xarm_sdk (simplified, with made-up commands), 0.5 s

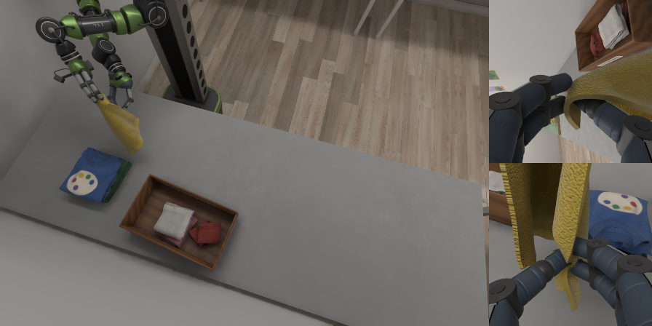R 507 73 997, 89 17 -42, 26 -95 16, 0, tips 0 -10 146, 12 5 147, -12 6 148. L 560 98 1149, 61 73 -31, -20 -24 -95, 0, tips 0 9 146, 12 -7 147, -12 -7 148. Base. Camera 887 732 1835, -33 -9 -94, -28 96 1
right.set_servo_cartesian([507.0, 72.9, 996.8, 159.7, -63.2, 33.6])
right.set_gripper_position(0)
right.move_thumb(0.0, -9.7, 146.1)
right.move_index(11.5, 5.2, 147.3)
right.move_middle(-11.5, 6.1, 147.7)
left.set_servo_cartesian([560.4, 98.3, 1149.2, -108.2, 0.0, -40.0])
left.set_gripper_position(0)
left.move_thumb(0.0, 9.0, 146.3)
left.move_index(11.5, -7.3, 147.2)
left.move_middle(-11.5, -7.2, 147.7)
base.move(0.0, 0.0, 0.0)

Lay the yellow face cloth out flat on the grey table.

right.set_servo_cartesian([506.8, 72.8, 996.7, 159.8, -63.3, 33.5])
right.set_gripper_position(359)
right.move_thumb(0.0, -37.5, 145.1)
right.move_index(11.5, 34.6, 146.5)
right.move_middle(-11.5, 37.3, 146.1)
left.set_servo_cartesian([560.5, 98.1, 1149.3, -108.2, 0.0, -40.0])
left.move_thumb(0.0, -10.2, 136.8)
left.move_index(11.5, 8.5, 140.0)
left.move_middle(-11.5, 7.2, 141.3)
base.move(-0.1, 0.0, 0.0)
